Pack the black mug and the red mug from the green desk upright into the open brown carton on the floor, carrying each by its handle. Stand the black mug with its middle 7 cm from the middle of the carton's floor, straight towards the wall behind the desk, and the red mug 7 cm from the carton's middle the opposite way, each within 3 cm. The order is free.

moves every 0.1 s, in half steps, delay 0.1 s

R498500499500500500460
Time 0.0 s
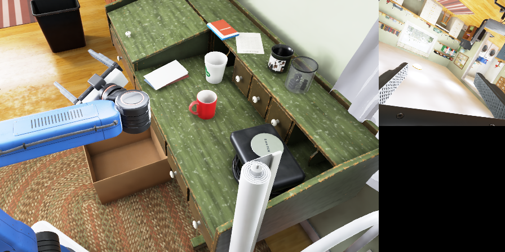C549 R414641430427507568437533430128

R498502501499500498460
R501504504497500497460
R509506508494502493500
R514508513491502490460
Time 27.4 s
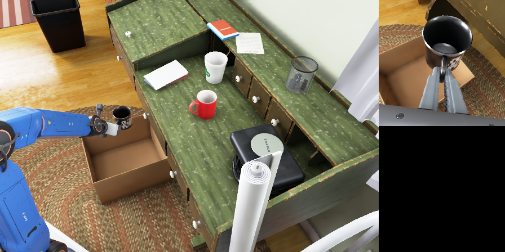C549 R414783493517574564597500474010

R505598553
R507596552502504499500
R508596550
R510596549502506499500
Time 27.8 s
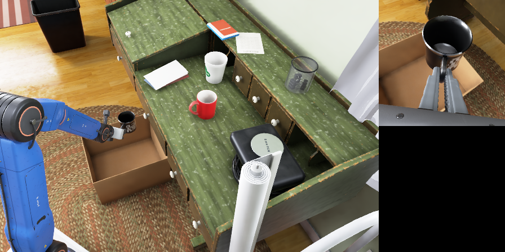C549 R416804504519574564596500472010

R510596549502510499500
R509596545502512499500
R507598544502512499500
R503600539500512500500
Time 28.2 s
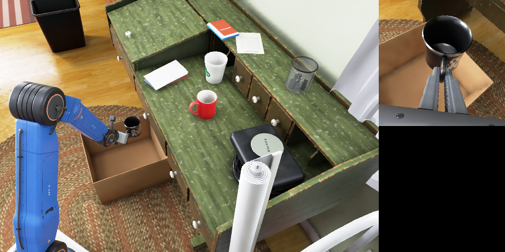C549 R418828515525574562593500463010

R501600537502514499500
R497600532502514499500
R496602528502514499500
R495602525502514499500
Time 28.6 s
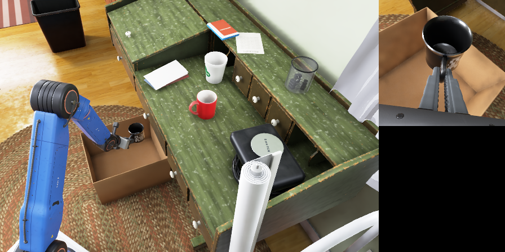C549 R418851522531574559588500453010

R491604519502514499500
R488604516500514500500
R487606512500512500500
R486606508501512498500
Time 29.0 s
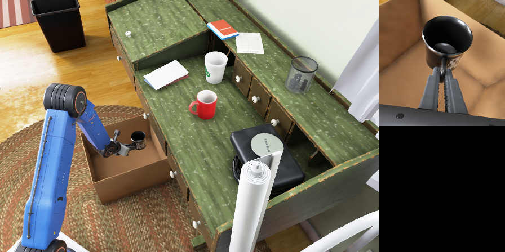C549 R416871525537575556584500445010

R486604508502512499500
R483600507502510499500
R487594506502508499500
R488588503502506499500
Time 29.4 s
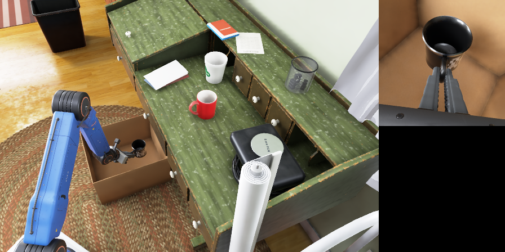C549 R413896527542574553579500438010

R489580505502504499500
R488570503502504499500
R490562503
R494552502502502499500
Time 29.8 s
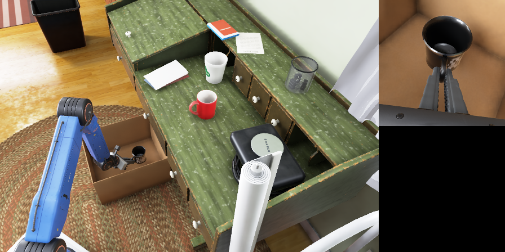C549 R410911528543574552577500436010

R498546499
R498536499
R498528499
R500518500
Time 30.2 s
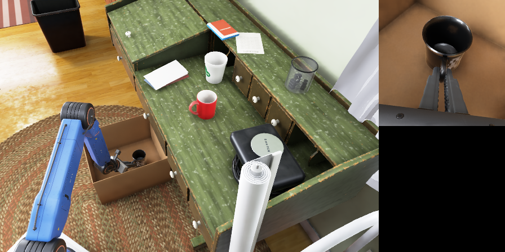C549 R410919527543574552577500436010

R500512500
R500506500
R500502500
hold
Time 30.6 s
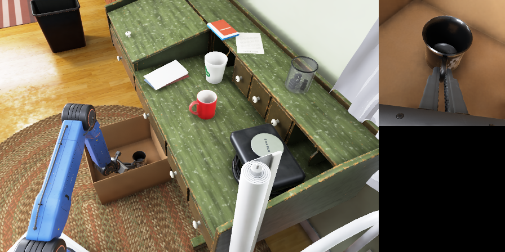C549 R410920527543574552577500436010

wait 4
R502498501
hold
R500498500
hold
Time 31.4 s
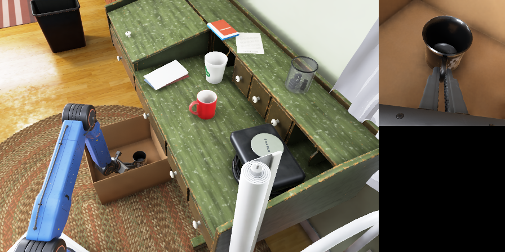C549 R410920527543574552577500436010

hold
R500500500
R500506500
R500510500
R500498500
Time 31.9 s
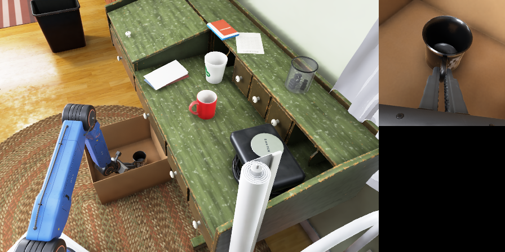C549 R410921528544573552577500436010

R500498500
hold
hold
hold
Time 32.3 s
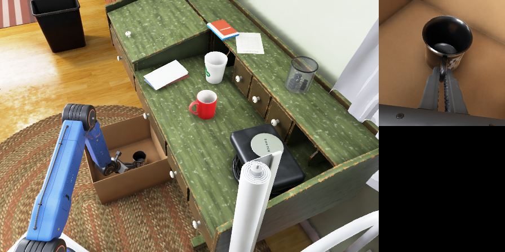C549 R410920528543574552577500436010

hold
R500500500500500500514
hold
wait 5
R499494498
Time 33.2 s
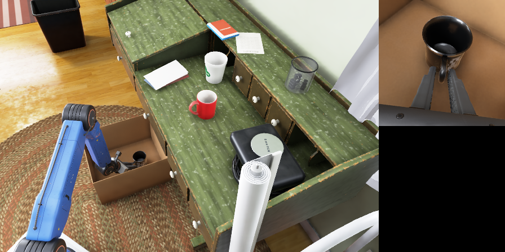C549 R410921528543574552577500436024

R499484498
R500470500
R500456500
R499440498
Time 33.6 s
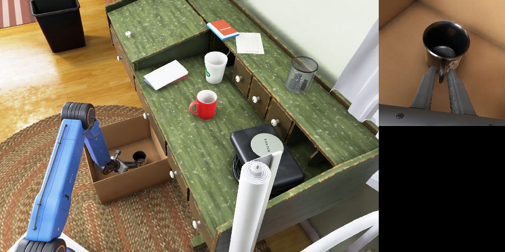C549 R410913527543574552577500436024

R500424494
R504408493
R507398489
R512394484502500499500
